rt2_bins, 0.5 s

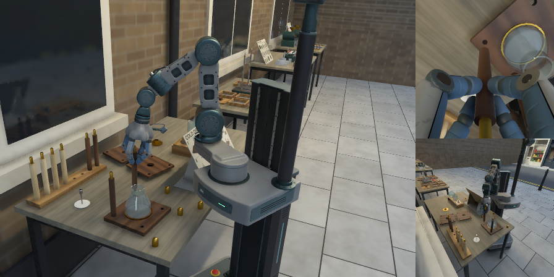R 276 -324 212, 19 -6 -98, 87 48 14, 17, tips 0 -18 157, 18 0 157, 0 18 158, -18 0 157. Base. Camera 868 791 835, -61 -69 -39, -77 64 6

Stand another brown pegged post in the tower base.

0 127 129 108 128 128 128 252 128 128 128 128 128 128 128 128 128 128 128 128 128 128 128
